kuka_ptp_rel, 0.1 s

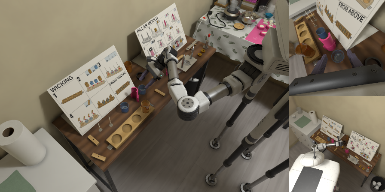R joints -51 80 93 121 143 110 -106, 758 40 82, 50 51 -69, 71 -70 -1, 63. Torso joints 630. Base. Camera 528 782 961, 18 -58 -79, -96 -30 0

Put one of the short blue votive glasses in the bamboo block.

PTP_REL {A1 -0.18, A2 1.19, A3 2.00, A4 -0.33, A5 -0.49, A6 -1.87, A7 -1.55}
